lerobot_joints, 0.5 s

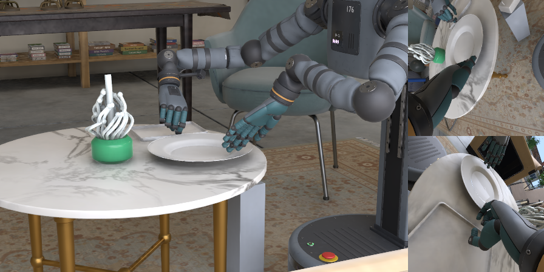R joints 32 50 -19 63 91 -88 -103, 441 -341 484, 17 0 -98, 1 100 1, 12, tips 17 28 106, 17 66 107, 6 43 74, -10 40 66, -22 39 60. L joints 52 34 -79 128 35 -81 17, 339 28 513, 17 30 -94, -43 88 20, 26, tips 55 -104 74, 26 -140 101, 4 -150 106, -17 -145 97, -40 -122 85. Torso joints 387. Camera 1024 1415 961, -35 -90 -25, -93 36 -1
{"right_j1.pos": 31.9, "right_j2.pos": 50.3, "right_j3.pos": -19.4, "right_j4.pos": 62.8, "right_j5.pos": 90.6, "right_j6.pos": -87.6, "right_j7.pos": -103.2, "right_grip.pos": 13, "right_thumb_x.pos": 17.3, "right_thumb_y.pos": 27.5, "right_thumb_z.pos": 106.1, "right_index_x.pos": 17.3, "right_index_y.pos": 66.5, "right_index_z.pos": 107.4, "right_middle_x.pos": 6.2, "right_middle_y.pos": 43.4, "right_middle_z.pos": 74.2, "right_ring_x.pos": -9.9, "right_ring_y.pos": 40.3, "right_ring_z.pos": 66.1, "right_little_x.pos": -21.5, "right_little_y.pos": 39.2, "right_little_z.pos": 59.6, "left_j1.pos": 51.5, "left_j2.pos": 34.3, "left_j3.pos": -78.7, "left_j4.pos": 128.0, "left_j5.pos": 35.1, "left_j6.pos": -80.9, "left_j7.pos": 17.1, "left_grip.pos": 27, "left_thumb_x.pos": 55.5, "left_thumb_y.pos": -104.0, "left_thumb_z.pos": 74.3, "left_index_x.pos": 26.2, "left_index_y.pos": -140.2, "left_index_z.pos": 101.1, "left_middle_x.pos": 4.4, "left_middle_y.pos": -149.9, "left_middle_z.pos": 106.4, "left_ring_x.pos": -17.3, "left_ring_y.pos": -145.3, "left_ring_z.pos": 97.2, "left_little_x.pos": -39.8, "left_little_y.pos": -122.5, "left_little_z.pos": 85.0, "t1.pos": 386.9}

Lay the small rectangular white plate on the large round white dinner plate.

{"right_j1.pos": 31.7, "right_j2.pos": 48.7, "right_j3.pos": -19.9, "right_j4.pos": 59.8, "right_j5.pos": 89.7, "right_j6.pos": -86.1, "right_j7.pos": -105.9, "right_grip.pos": 14, "right_thumb_x.pos": 17.3, "right_thumb_y.pos": 27.3, "right_thumb_z.pos": 106.2, "right_index_x.pos": 16.9, "right_index_y.pos": 66.6, "right_index_z.pos": 107.4, "right_middle_x.pos": 6.2, "right_middle_y.pos": 43.4, "right_middle_z.pos": 74.3, "right_ring_x.pos": -9.9, "right_ring_y.pos": 40.4, "right_ring_z.pos": 65.3, "right_little_x.pos": -21.3, "right_little_y.pos": 39.2, "right_little_z.pos": 59.7, "left_j1.pos": 51.6, "left_j2.pos": 34.2, "left_j3.pos": -78.7, "left_j4.pos": 127.9, "left_j5.pos": 35.2, "left_j6.pos": -80.9, "left_j7.pos": 17.1, "left_grip.pos": 27, "left_thumb_x.pos": 55.1, "left_thumb_y.pos": -103.8, "left_thumb_z.pos": 74.3, "left_index_x.pos": 26.2, "left_index_y.pos": -142.8, "left_index_z.pos": 97.8, "left_middle_x.pos": 4.4, "left_middle_y.pos": -153.2, "left_middle_z.pos": 102.2, "left_ring_x.pos": -17.4, "left_ring_y.pos": -145.3, "left_ring_z.pos": 97.1, "left_little_x.pos": -39.9, "left_little_y.pos": -122.5, "left_little_z.pos": 85.0, "t1.pos": 386.8}
